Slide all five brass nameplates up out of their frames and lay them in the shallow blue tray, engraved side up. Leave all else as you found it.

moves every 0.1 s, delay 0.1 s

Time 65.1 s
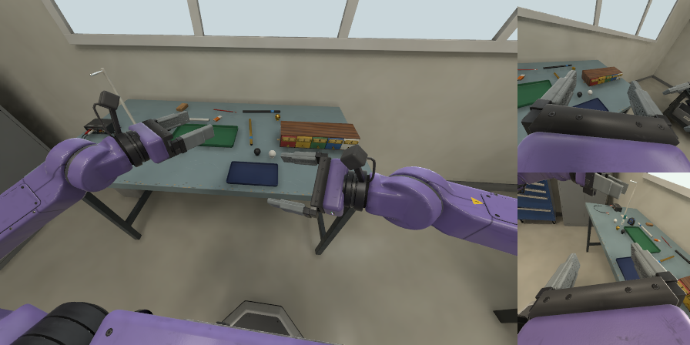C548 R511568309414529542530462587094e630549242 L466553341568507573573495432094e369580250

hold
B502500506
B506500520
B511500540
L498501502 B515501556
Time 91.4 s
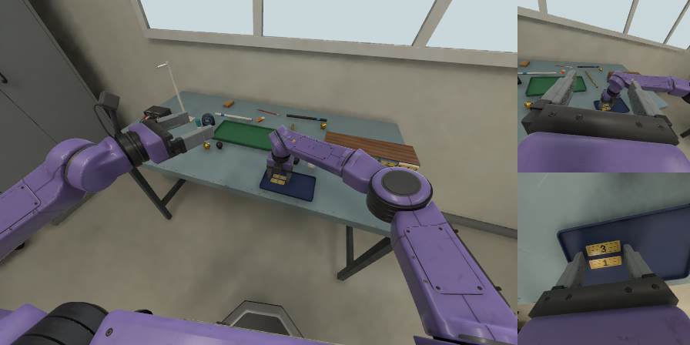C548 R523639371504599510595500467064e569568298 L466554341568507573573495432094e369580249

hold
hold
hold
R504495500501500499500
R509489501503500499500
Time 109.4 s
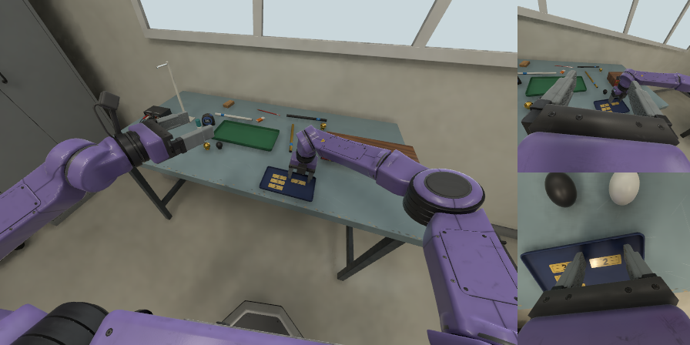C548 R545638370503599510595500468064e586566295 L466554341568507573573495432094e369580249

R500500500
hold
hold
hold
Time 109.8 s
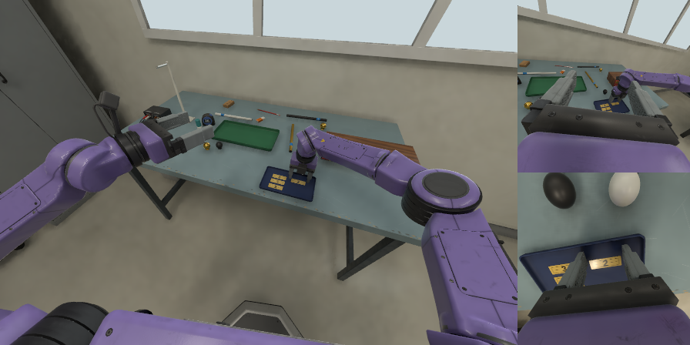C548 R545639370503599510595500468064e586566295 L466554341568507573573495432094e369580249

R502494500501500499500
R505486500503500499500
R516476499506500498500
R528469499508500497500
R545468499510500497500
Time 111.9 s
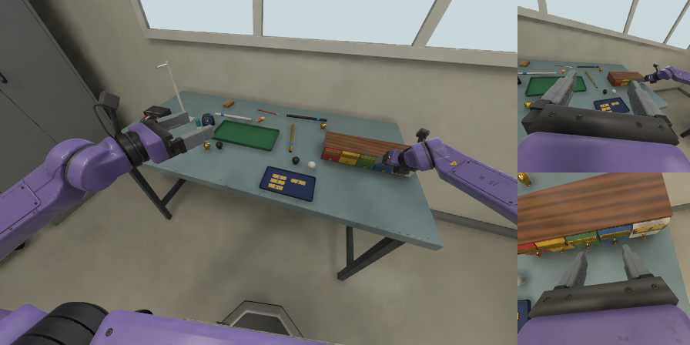C548 R634616370522573565595500468064e631565251 L466554341568507573573495432094e369580249

R560503504511500496500
R546503505509500497500
R534504505507500498500
R520503504
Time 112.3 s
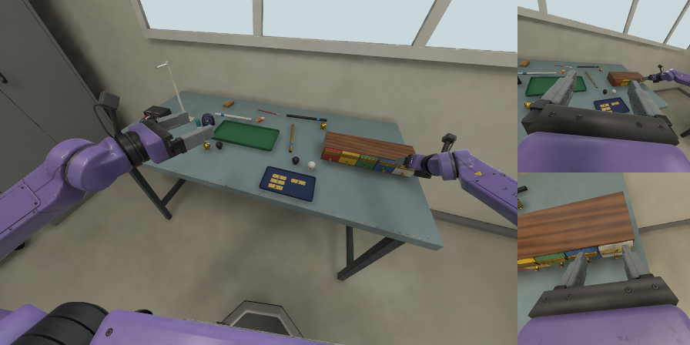C548 R652617371524564573595500468064e632568249 L466554341568507573573495432094e369580249

R511503503
hold
hold
hold
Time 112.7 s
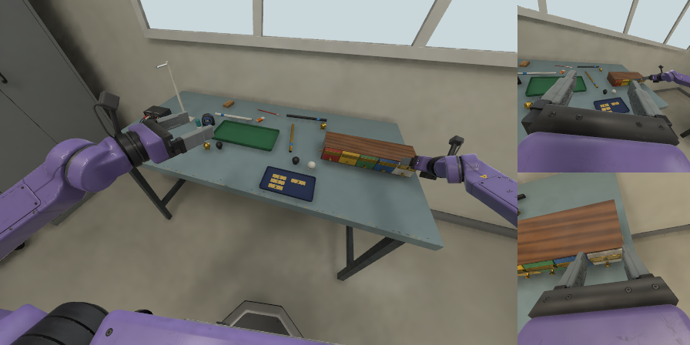C548 R656618372525562575595500468064e632569250 L466554341568507573573495432094e369580249

hold
R501505505
R503509510500500499500
R503511511
R502509509
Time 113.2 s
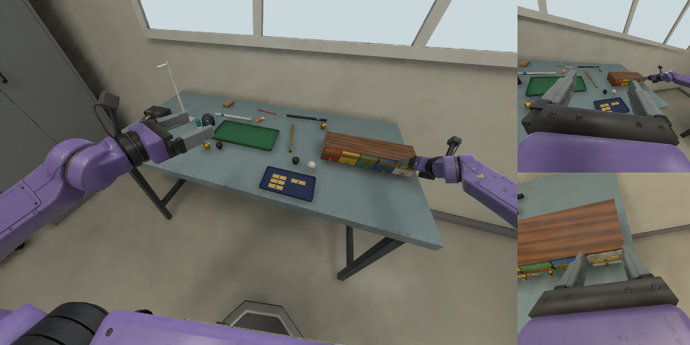C548 R657620375525562575595500468064e631569252 L466554341568507573573495432094e369580250

R501506504
hold
hold
R501502500500500500488
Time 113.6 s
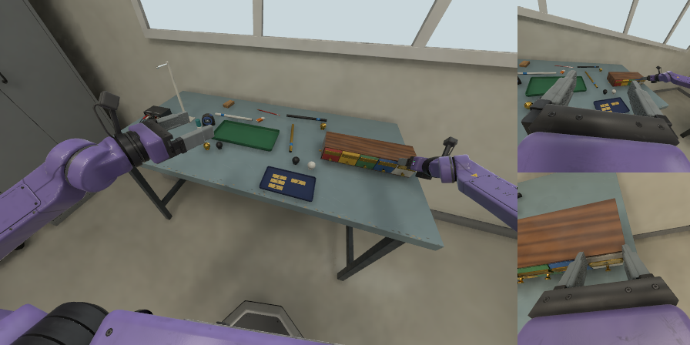C548 R657621376525561575595500468064e630569254 L466554341568507573573495432094e369580250

hold
hold
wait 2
R500502500500500500493
hold
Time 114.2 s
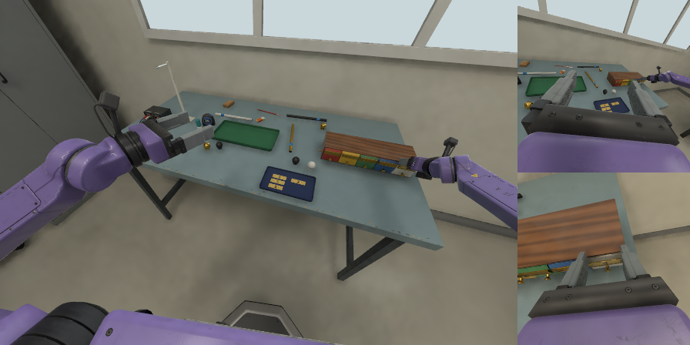C548 R657621376525561575595500468059e630569254 L466554341568507573573495432094e369580250

hold
hold
R500499500
R500496501
R500491501
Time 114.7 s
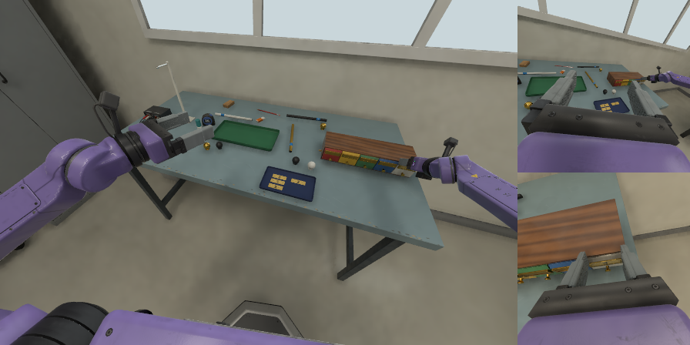C548 R657621375525561575595500468059e630569253 L466554341568507573573495432094e369580250

R500487501
R500483500
R499484499
R491484496498500501500
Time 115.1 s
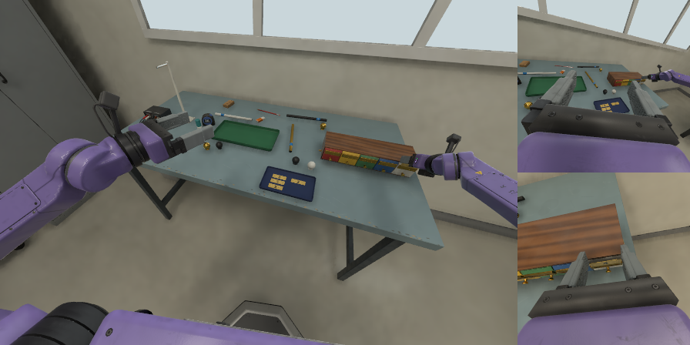C548 R657617375525561575595500468059e631568253 L466554341568507573573495432094e369580249

R481485493496500501500
R464489490494500502500
R449492489492500502500
R437497489491500503500
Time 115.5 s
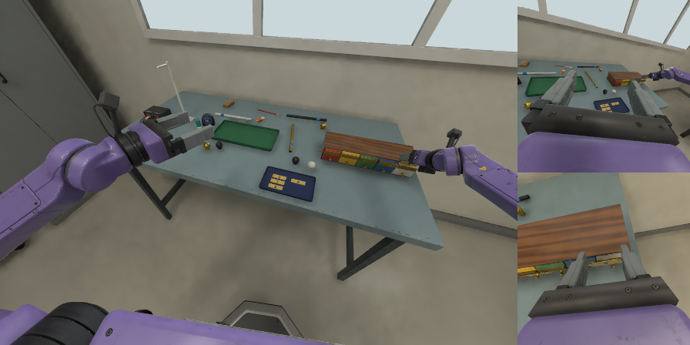C548 R648613373524565572595500468059e631566251 L466554341568507573573495432094e369580250

R430500489490501503500e497493506
R427503490489501504500
R426505491489500504500
R426506492489500504500
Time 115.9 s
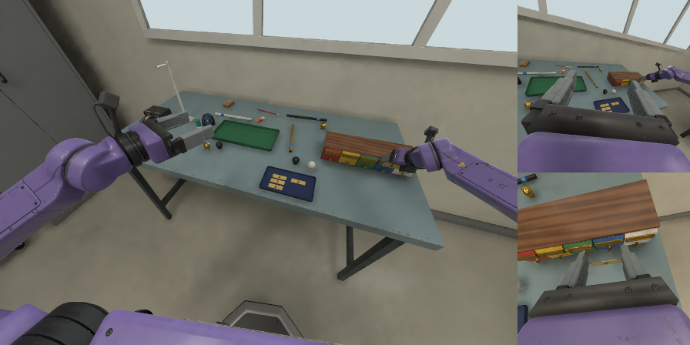C548 R627613370522573564595500468059e630563253 L466553341568507573573495432094e369580250

R425508492489500504500
R425508492489500504500
R425509492488500504500
R426510492488500504500
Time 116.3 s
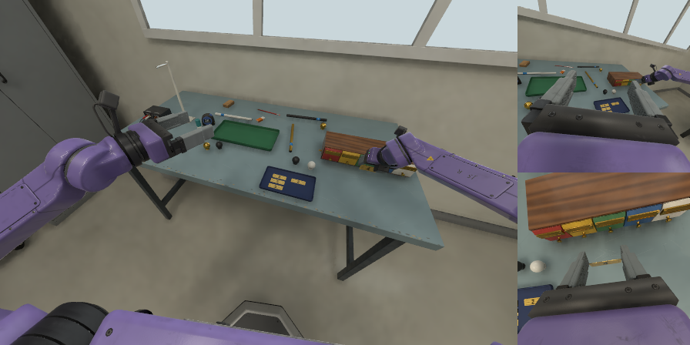C548 R604616368519581555595500468059e626559261 L466553341568507573573495432094e369580250

R426511492489500504500
R426512493489500504500
R427513493489500504500
R427514493489500504500
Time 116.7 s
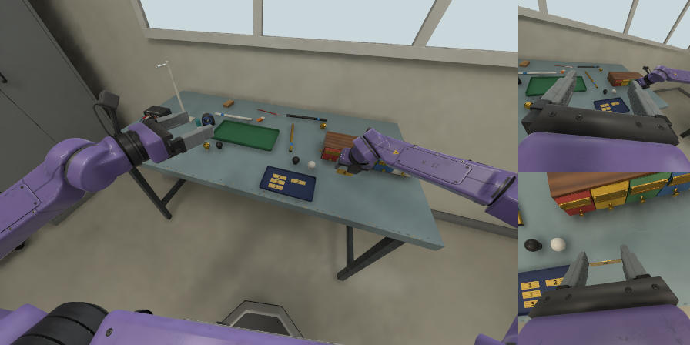C548 R581619365516588545595500467059e617556272 L466553341568507573573495432094e369580250

R427514493489500504500
R427516493490499504500
R429517494490500504500
R436518494491499503500
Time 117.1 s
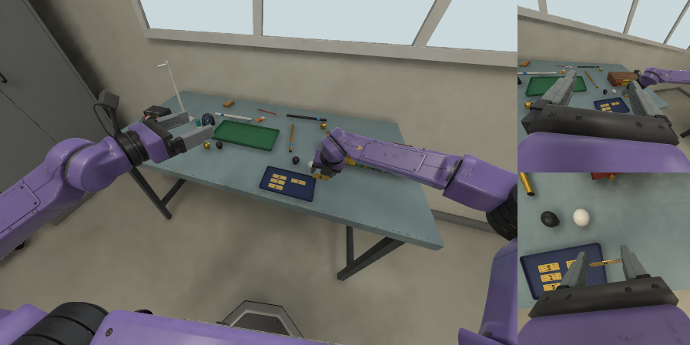C548 R558624363512593535595500468059e605555282 L466553341568507573573495432094e369580250

R446519495492500503500
R461517496494500502500
R475514498496500502500
R488509499
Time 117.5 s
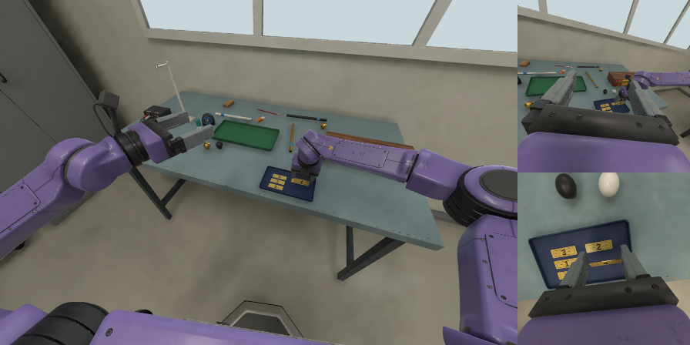C548 R544629362510596527595500467059e596558289 L466553341568507573573495432094e369580249

hold
R499502500
hold
hold
R501508501494500502500
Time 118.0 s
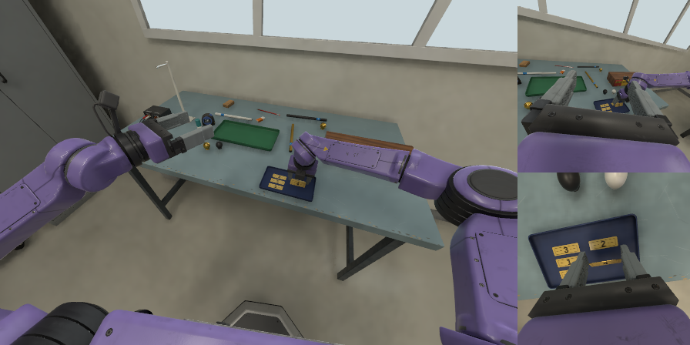C548 R542631362509596527595500468059e595559290 L466553341568507573573495432094e369580250

R501517501489500504500
R502521503486500505500
R502519504488500504500
R502513505491500503500
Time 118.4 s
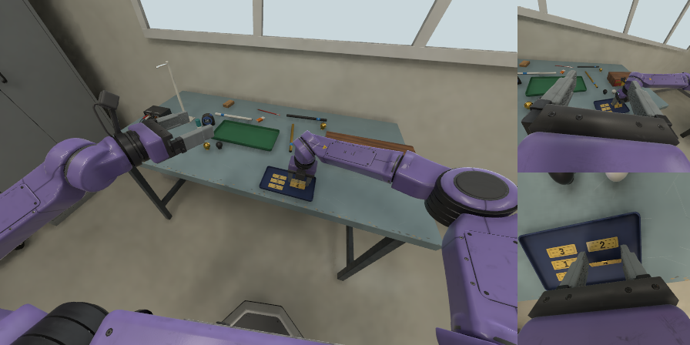C548 R543636363505599515595500468059e592563292 L466553341568507573573495432094e369580249

R501509503494500502510
R501505502497500501505
hold
hold
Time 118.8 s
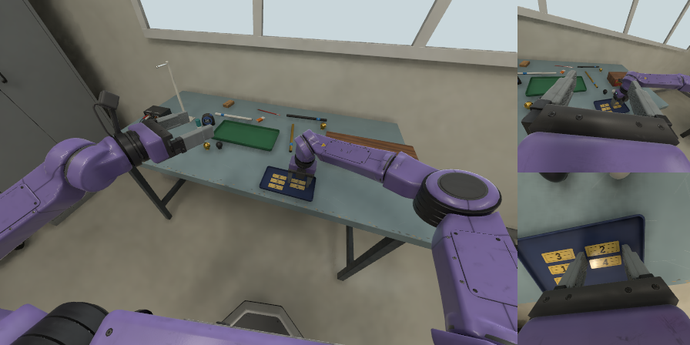C548 R543638364503599509595500468064e590565293 L466553341568507573573495432094e369580249

R500500500
hold
hold
hold
R500494500502500499500
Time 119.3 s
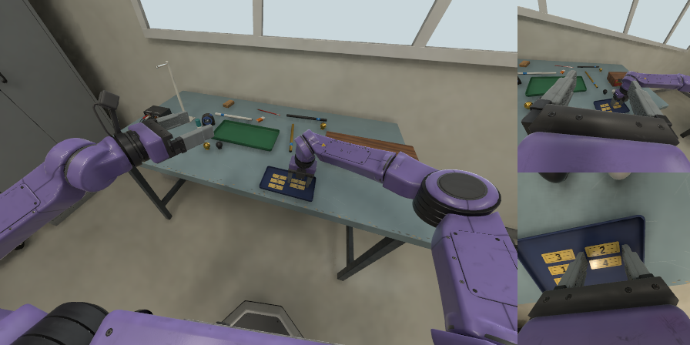C548 R543638364504599510595500468064e590565293 L466553341568507573573495432094e369580250

R500486499505500498530
R498472496510500497500
R497460491514500495500
R495449485518500494500e521469483
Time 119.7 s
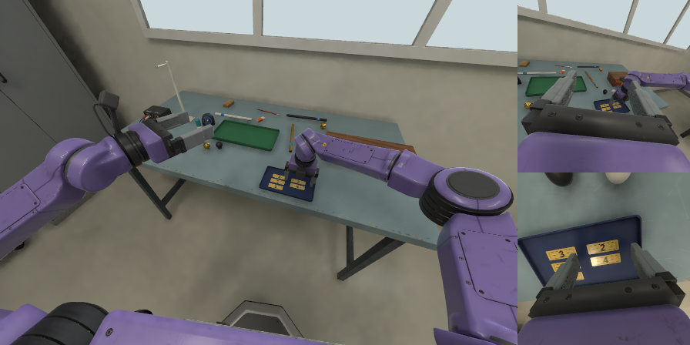C548 R543632363506598518595500468094e593560291 L466553341568507573573495432094e369580249

R494443480521500493500e521465480
R492445477521499493500e518467480
R492451477519500493500
R493463480514500495500
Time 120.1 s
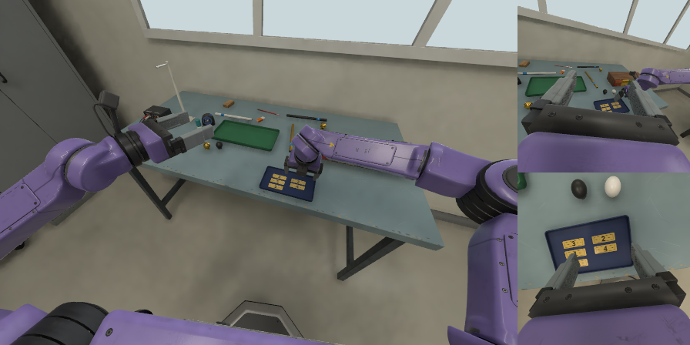C548 R541615357513591539595500468094e599550285 L466553341568507573573495432094e369580250

R495474486510500496500
R497485492
R499493496503500499500
hold
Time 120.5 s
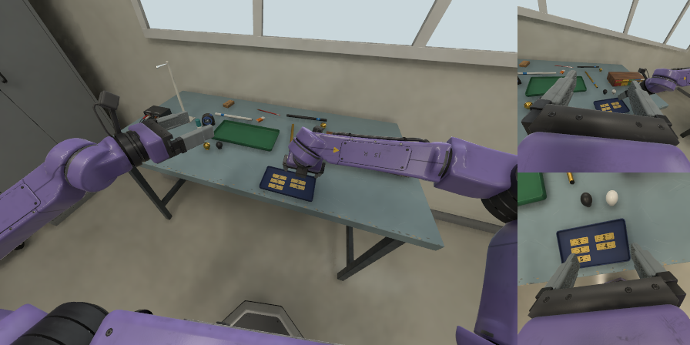C548 R539608353516587547595500468094e600545282 L466553341568507573573495432094e369580250

hold
hold
hold
hold
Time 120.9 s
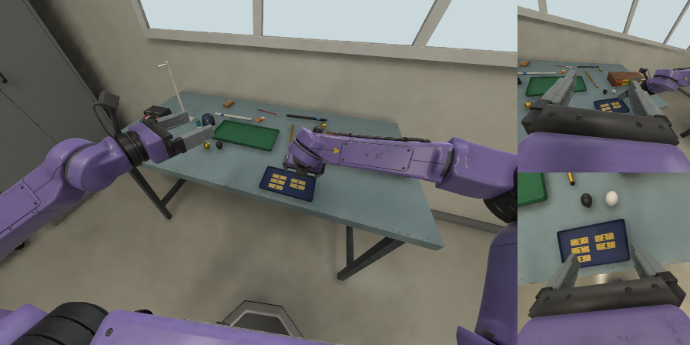C548 R539608353516587547595500468094e600545282 L466553341568507573573495432094e369580250

hold
hold
hold
hold
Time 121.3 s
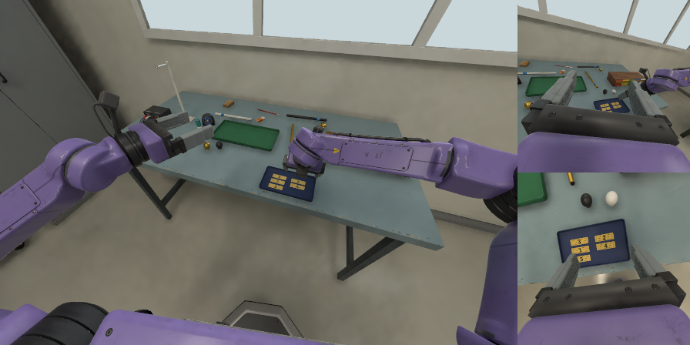C548 R539608353516587547595500468094e600545282 L466553341568507573573495432094e369580249

hold
hold
hold
hold
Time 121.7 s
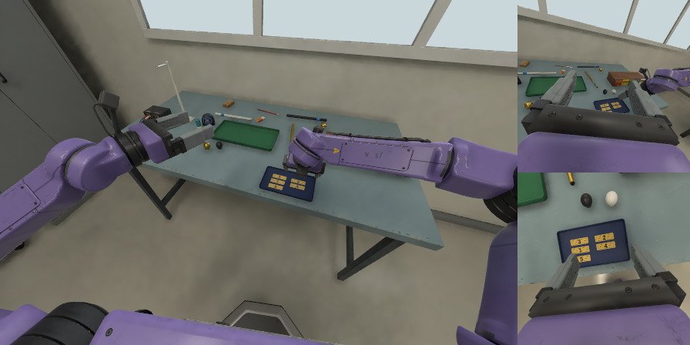C548 R539608353516587547595500468094e600545282 L466553341568507573573495432094e369580249

done
